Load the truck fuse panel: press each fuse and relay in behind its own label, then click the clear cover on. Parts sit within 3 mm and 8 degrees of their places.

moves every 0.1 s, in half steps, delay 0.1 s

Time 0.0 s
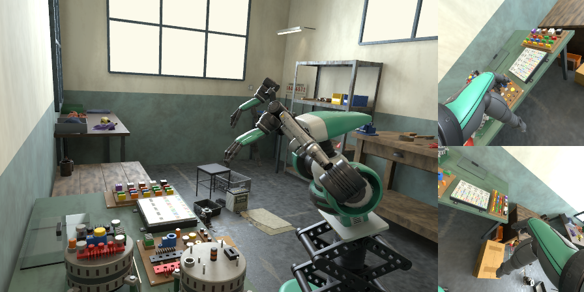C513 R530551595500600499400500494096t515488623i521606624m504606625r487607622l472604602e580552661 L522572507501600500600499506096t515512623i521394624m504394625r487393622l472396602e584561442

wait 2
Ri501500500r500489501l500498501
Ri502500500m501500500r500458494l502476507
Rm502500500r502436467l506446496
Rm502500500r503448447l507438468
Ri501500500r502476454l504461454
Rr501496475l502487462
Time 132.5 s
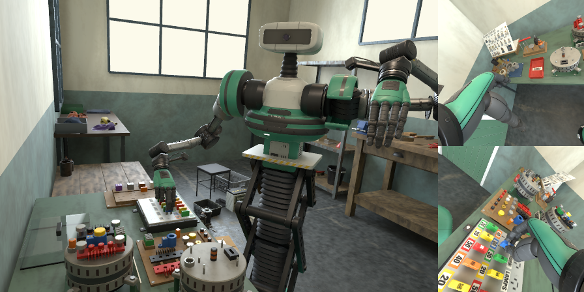C513 R454619510502600493538493408002t515539624i524555626m507556625r490542556l478542551e486569603 L589526419501600500549499587096t515512623i521394624m504394625r487393622l472396602e673506475

hold
R500504500
hold
Rt509547468i493472485r500501500
R500506500t510550463i493470483m497473482
R500512500t510551461i492469482m497473481
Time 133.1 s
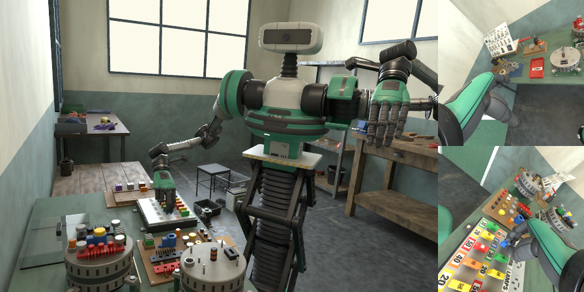C513 R454620510501600493538493408002t516539624i524555626m507556625r490542556l478542551e486569603 L589526419501600500549499587096t515512623i521394624m504394625r487393622l472396602e673506475

R500516500
R500516500i492469481
R500520500
R500524500
R500522500
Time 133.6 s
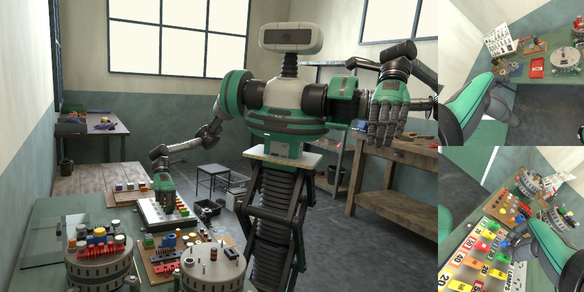C513 R454622510501600492538492408002t516539623i524555626m506555625r490543556l478542551e486569603 L589526419501600500549500587096t515512623i521394624m504394625r487393622l472396602e673506475

R500518500t509551460i492470482m498474482
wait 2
R500508500
R500502500t507543474i494476488m499479488
R500500500t502516494i498491497m500492496
Rt500499500i500501500m501500500
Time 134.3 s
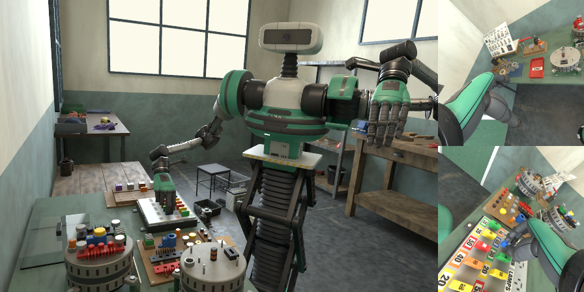C513 R454622510501600493538493408002t515539623i524555626m506556625r490543556l478542551e486569603 L589527419501600500549499587096t515512623i521394624m504394625r487393622l472396602e673506475

Rt500499500i500501500m500501500
Rt500499499i500502499m499502499
Rt500499499i500502499m499502499
Rt500496500i500506500m500505500r500499501l500499501
Rt500495500m500505500r500498504
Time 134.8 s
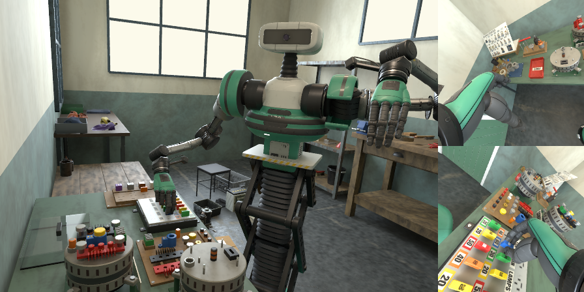C513 R454622510502600493538493408008t515535623i524558625m506558624r490543556l478542551e486569603 L589526419501600500549499587096t515512623i521394624m504394625r487393622l472396602e673506475

R500496500t500497501i500503500m501503501l500499504
R500482500m500500501r500499507l501497505
R497468506t500498501l501498506
R485464525t500500501m500499500l500500503
R469470548r500500502l500501503
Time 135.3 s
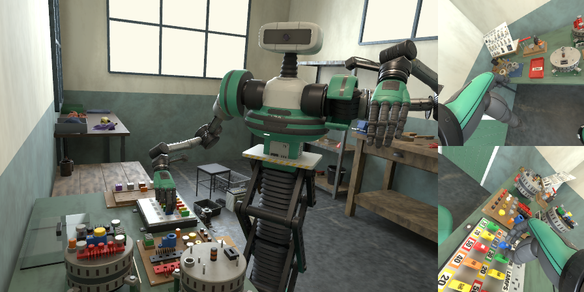C513 R454618510501600493538493408016t515531624i524562625m506562626r490541563l479539556e486569604 L589526419501600500549499587096t515512623i521394624m504394625r487393622l472396602e673506475

R455482569500498500500t500501500r500500502l500500502
R448492585
R445500590
R442500590
R442500590503498500500
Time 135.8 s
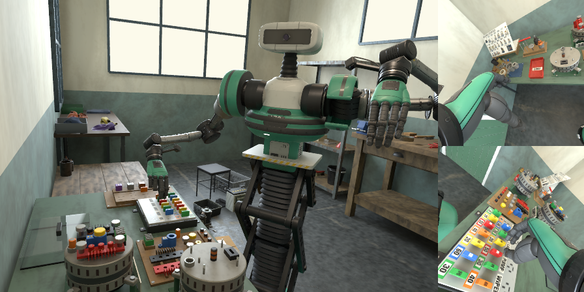C513 R443614528501600492539492408015t515532624i524562625m506562625r490541566l478539559e487563612 L589526419501600500549499587096t515512623i521394624m504394625r487393622l472396602e673506475

R442500590
R443502592
R442500590
R442500590
R445500587500498500500
